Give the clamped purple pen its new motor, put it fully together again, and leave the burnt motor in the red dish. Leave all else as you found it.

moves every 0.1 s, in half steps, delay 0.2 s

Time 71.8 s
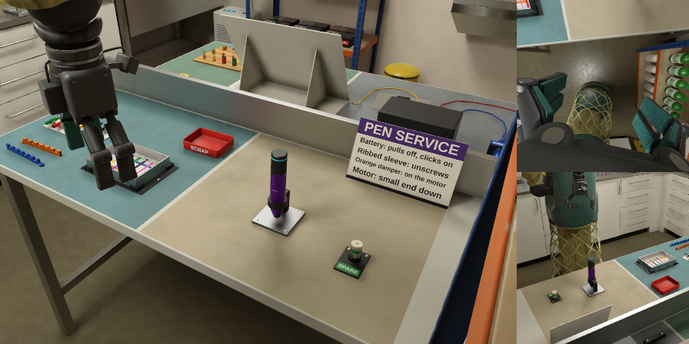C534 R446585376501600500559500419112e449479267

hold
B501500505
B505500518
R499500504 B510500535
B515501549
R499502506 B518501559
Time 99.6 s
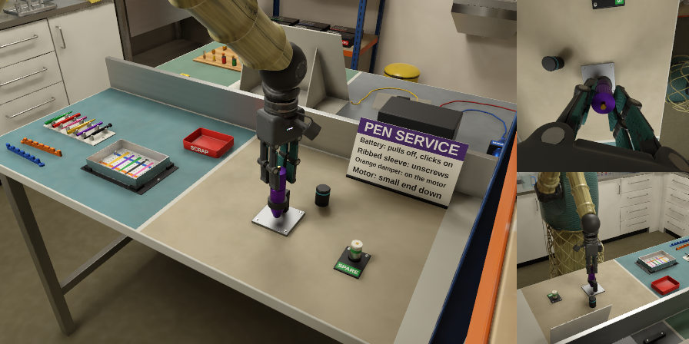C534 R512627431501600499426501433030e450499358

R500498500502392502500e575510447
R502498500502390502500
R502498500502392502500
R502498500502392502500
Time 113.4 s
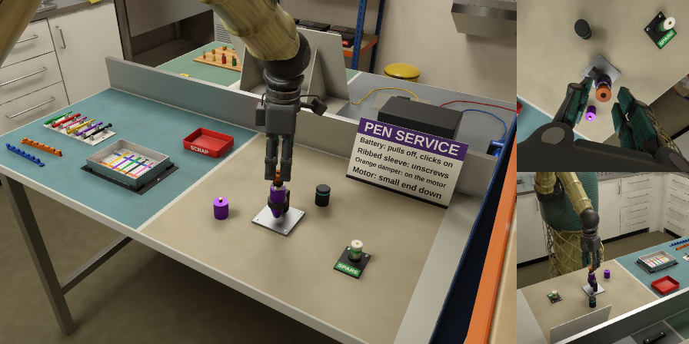C534 R512621431500600500489500401044e463497345

hold
hold
hold
R500500500500500500478
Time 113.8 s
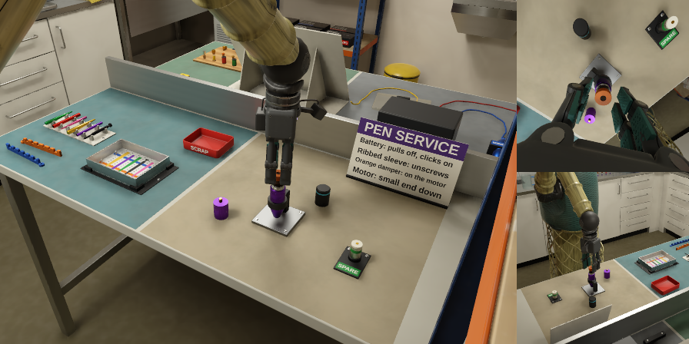C534 R512624431500600500489500401044e463498346

hold
hold
hold
R498498500
R498490500500500500496
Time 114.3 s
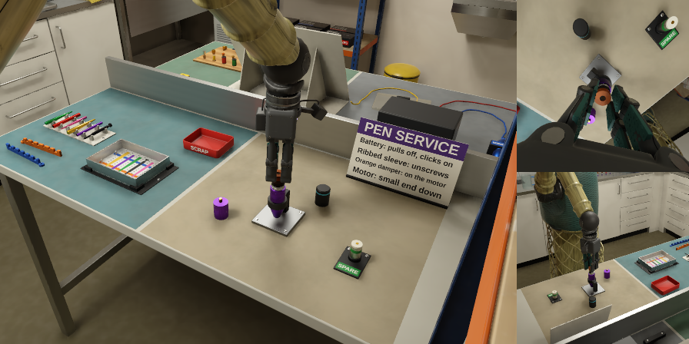C534 R513624431500600500489500401024e463498346

R498480504
R488470515
R472470527
R453478548
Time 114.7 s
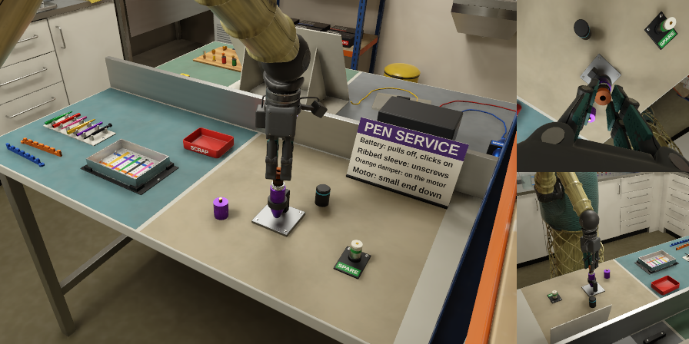C534 R512622431500600500489500401024e463497346

R441490563
R439508567e470516545
R441524563e478524546
R453550548
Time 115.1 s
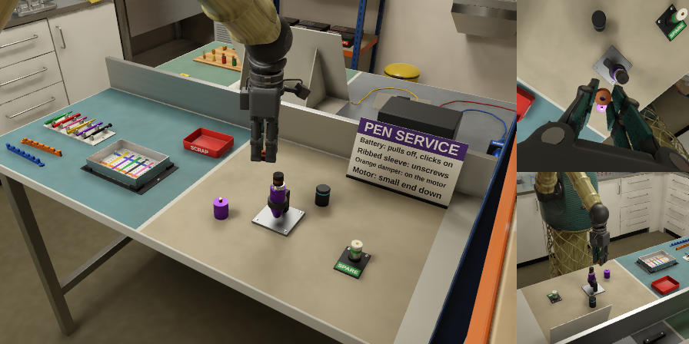C534 R503617441500600500489500401024e456497351

R465574536
R477590523
R486596514
R493586505
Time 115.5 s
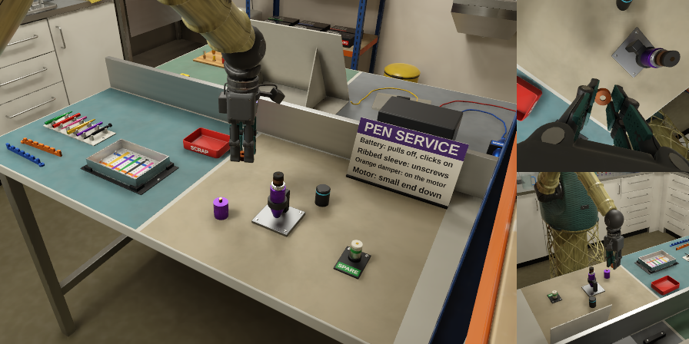C534 R493627452500600500489500401024e452504362

R498570500
R498550498
R500530500e511516505
hold
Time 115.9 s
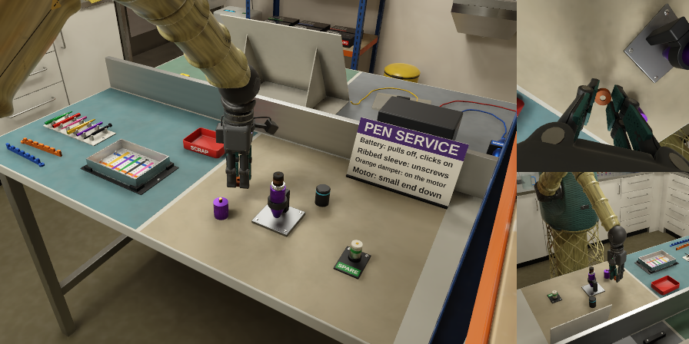C534 R491646454500600500489500401024e454514369

R500502498
hold
R498498500
hold
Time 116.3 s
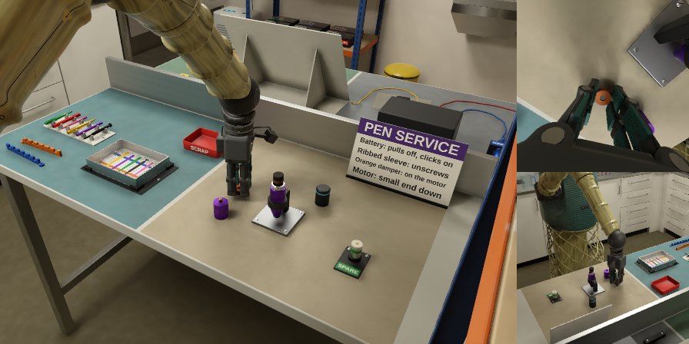C534 R491650454500600500489500401024e455516370

hold
R500506500
R500514500
R500516500
R500512500
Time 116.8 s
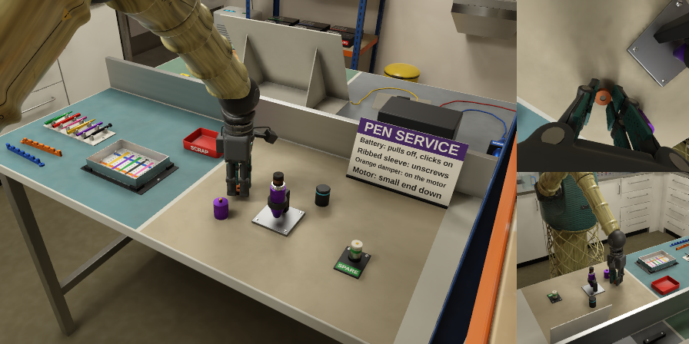C534 R491651454500600500489500401024e455516370

R498506500
hold
hold
hold
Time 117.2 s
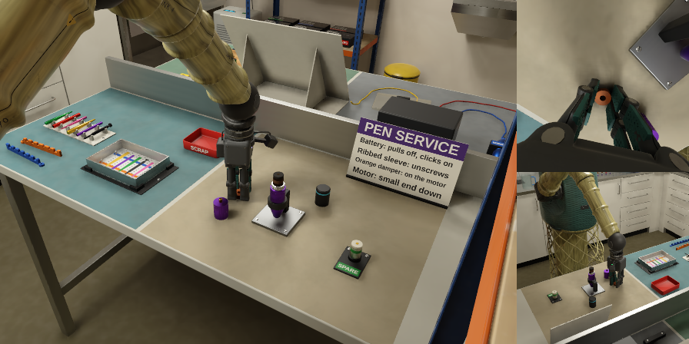C534 R491653454500600500489500401024e455518371

hold
R500502500
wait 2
R500504498500500500516
hold
R500502500
hold
R498492500
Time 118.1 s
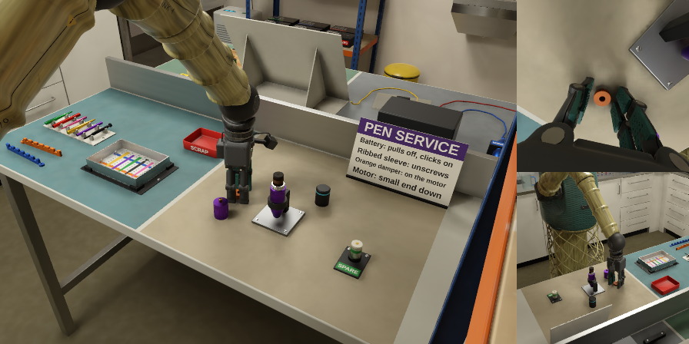C534 R491654454500600500489500401040e456518371

R498482500
R500464500
R500440500
R502416498
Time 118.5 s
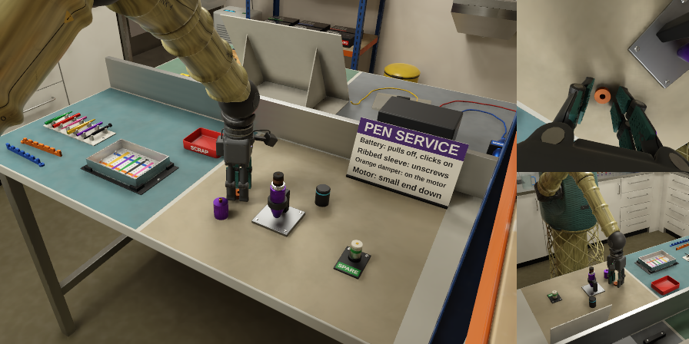C534 R491651454500600500489500401040e455517371

R505402495
R514398488
R523404475e504454450
R537422460
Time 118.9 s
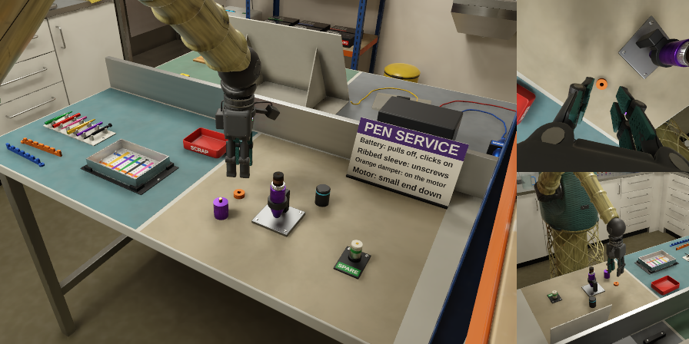C534 R492632453500600501489501401040e452507365

R551448446
R560476437
R565498432
R556514439
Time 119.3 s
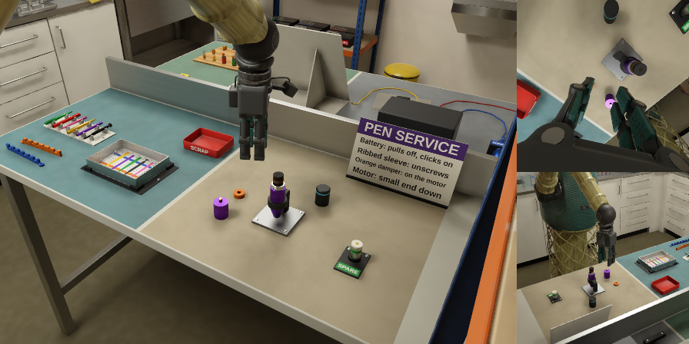C534 R501618443500600501489501401040e455498353

R540526455
R521532475
R507530493
R500520500e509510505
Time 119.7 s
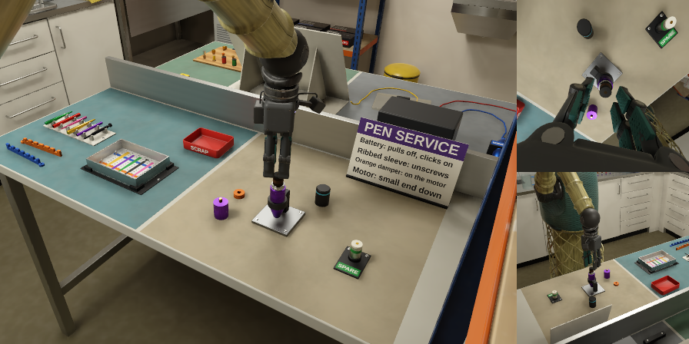C534 R512621431500600501489500401040e462497346

hold
hold
hold
hold
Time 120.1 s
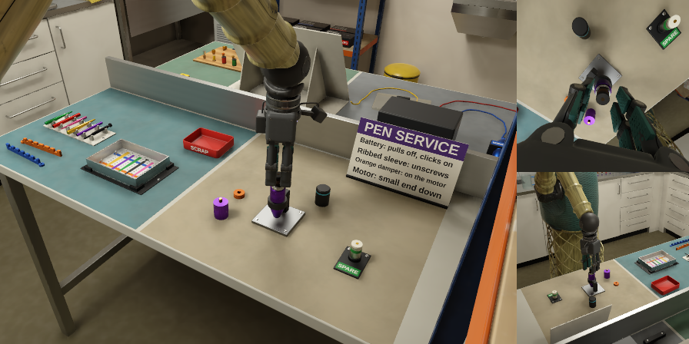C534 R513625431500600500489500401040e464499346

hold
hold
R498500500500500500475
hold
hold
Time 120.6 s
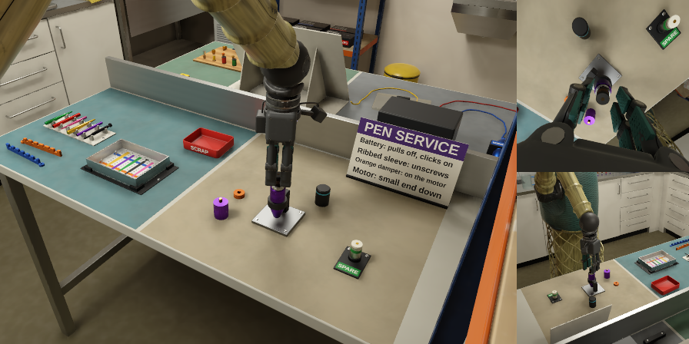C534 R512625431500600500489500401040e464499346

hold
R500502500
R500500500500500500495
R500494500
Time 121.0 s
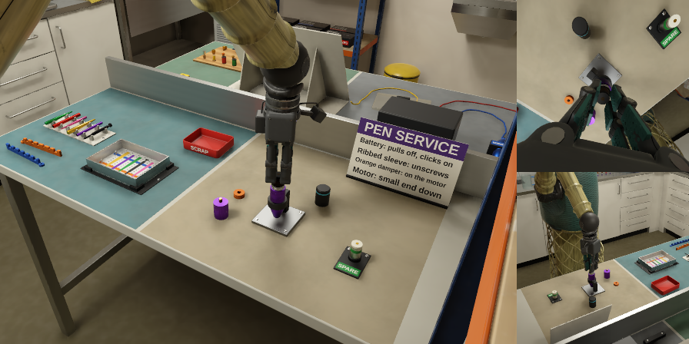C534 R512625431500600500489500401018e464499346

R500484500
R497472506
R492464515
R479466536
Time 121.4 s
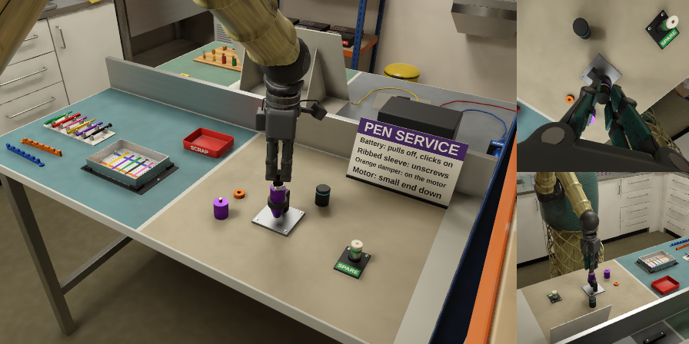C534 R512623431500600500489500401018e464498346

R464476560
R454488579
R450496590500498500500
R448500592500492500500e479536556
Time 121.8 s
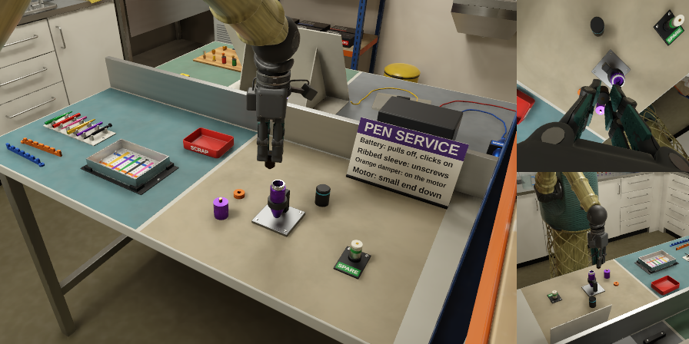C534 R507617441500600500489500401018e459497349

R448500592500484500500e485540553
R448500594502478500500
R448500594502476500500
R448500592502476500500
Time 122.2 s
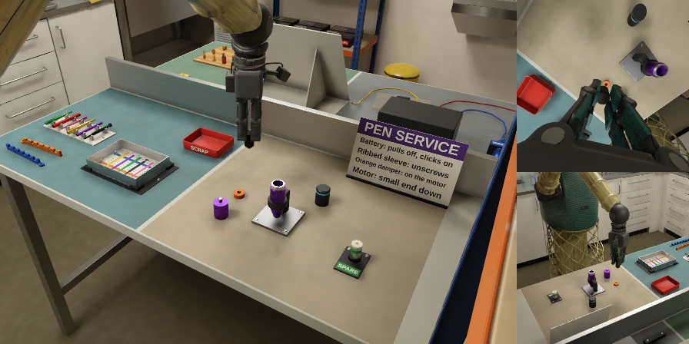C534 R495616462500600499498499400018e454505362

R448500592502476500500
R448500592502474500500
R448502592502474500500
R450506590502476500500
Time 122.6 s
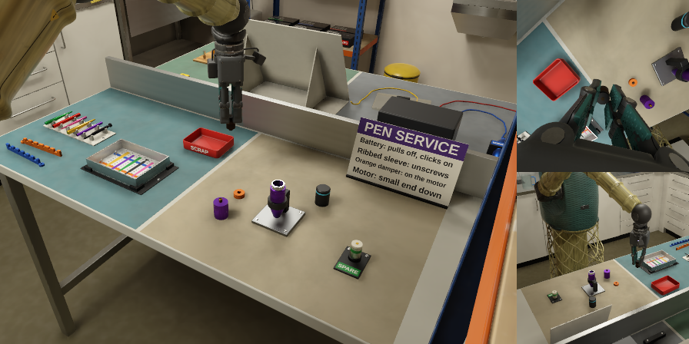C534 R484616482500600499517499401018e449517374

R450512590502476500500
R455530581502480500500
R463556566502486500500
R474574545500492500500
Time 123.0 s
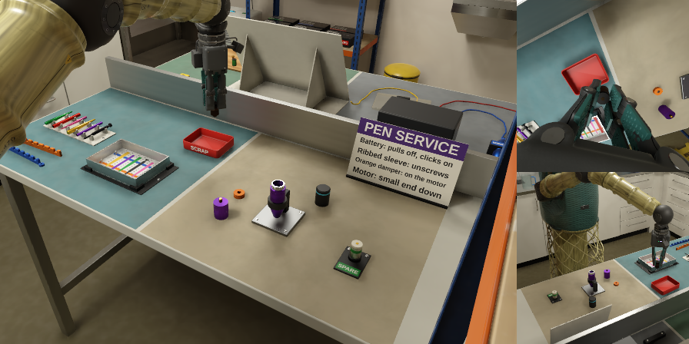C534 R472618503500600499535500406018e443534387

R487578525
R495564509
R498542502
R498522500
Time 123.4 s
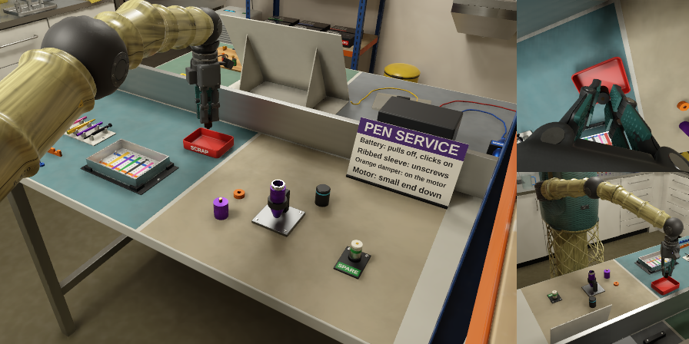C534 R467634511500600499540499408018e439555397

hold
hold
hold
hold
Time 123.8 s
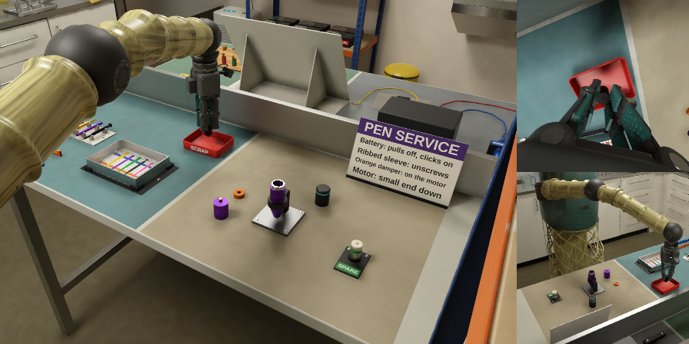C534 R467638512500600499540499408018e439558397

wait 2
R502498498
hold
R500498500
hold
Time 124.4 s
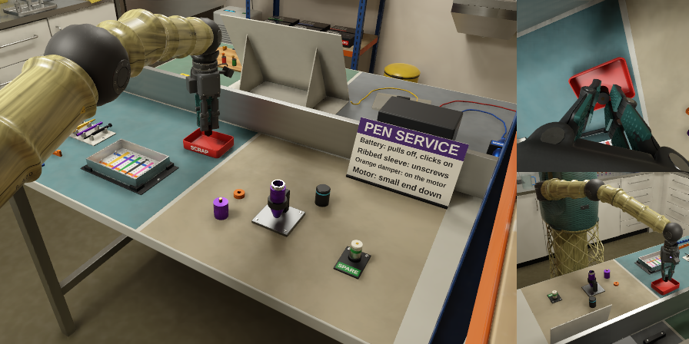C534 R467638511500600499540499408018e439558397

hold
R500510500
R500522498
R500532498
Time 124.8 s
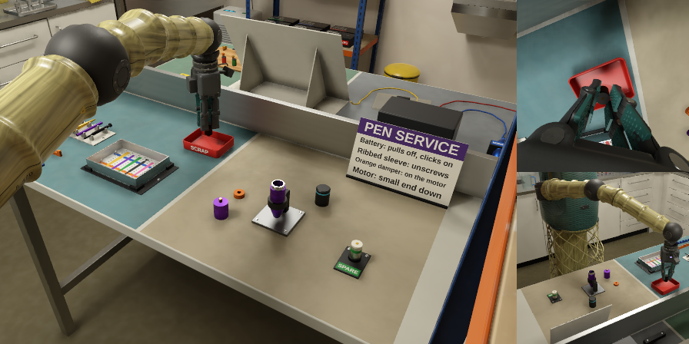C534 R467638512500600499540500408018e439558397

R500534500
R500526500
R500516500
hold
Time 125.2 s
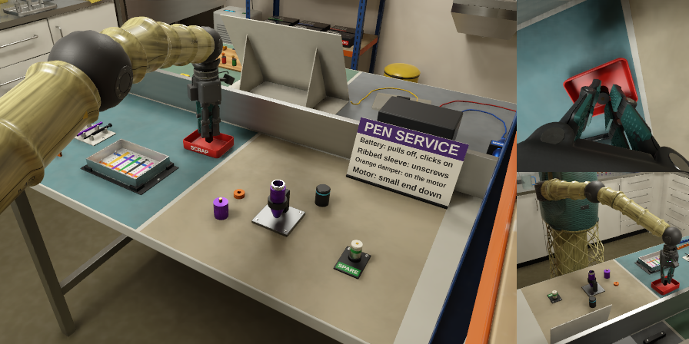C534 R467644511500600499540499408018e439561398

hold
hold
R500500500500500500521
hold
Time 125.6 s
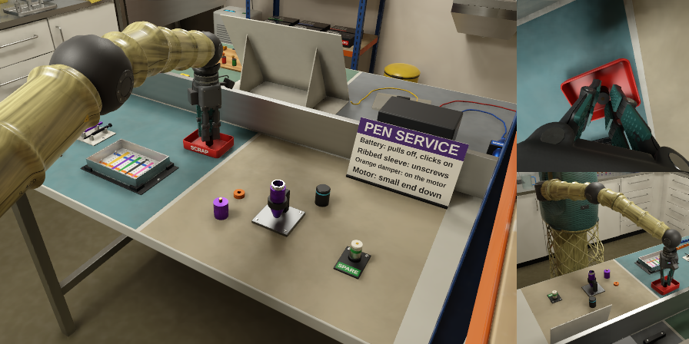C534 R467646511500600499540500408018e439562398

hold
hold
hold
R498488500
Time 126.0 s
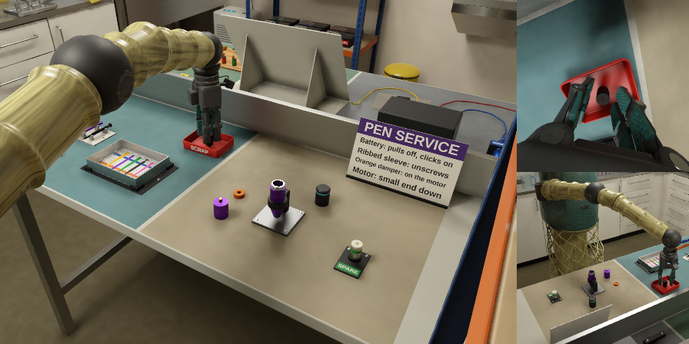C534 R467646511500600499540500408039e439562398

R500476498
R502454496
R507436491
R517426476e520432472
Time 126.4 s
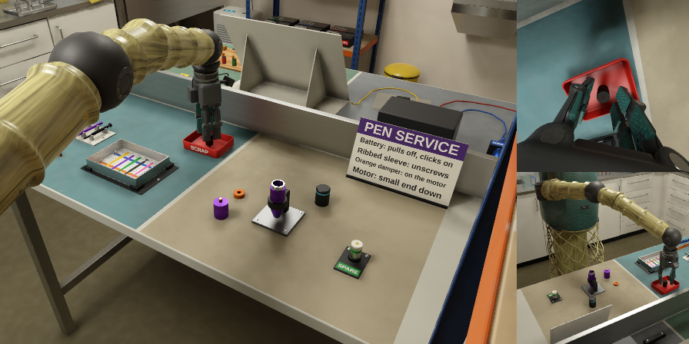C534 R467644511500600499540500408039e439560398

R530430457e529414459
R546450437
R556472425500498500500
R561488419
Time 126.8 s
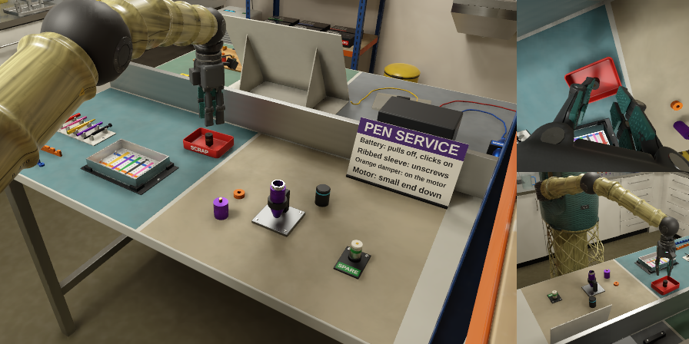C534 R472629506500600500540500408039e443546392

R563496417
R563498415
R563498417
R563498417
